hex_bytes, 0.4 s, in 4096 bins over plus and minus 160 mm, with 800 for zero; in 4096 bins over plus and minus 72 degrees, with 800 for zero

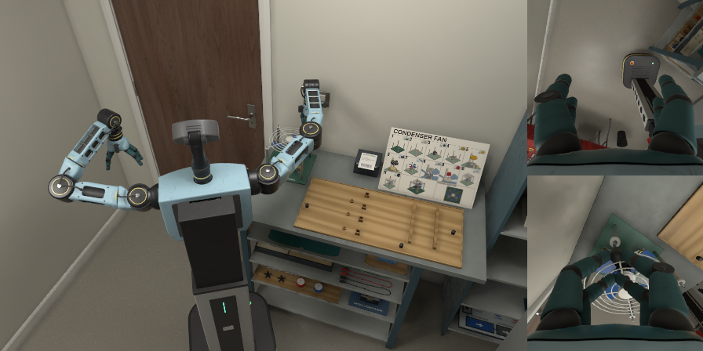R 172 1239 1658, -3 100 0, 22 0 -98, 10, tips 19 -12 131, 19 14 131, -19 6 128, -19 -6 128. L -621 1143 1316, 0 100 0, 98 0 18, 112, tips 19 66 131, 19 -66 131, -19 -66 131, -19 66 131. Base. Camera 1457, -2 69 73, 100 4 0

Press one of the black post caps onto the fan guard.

8038017FA800800800FFF8008008008008008008008008008008008007FB7FE7FF800800800000800800800800800800800800800800800800800800800
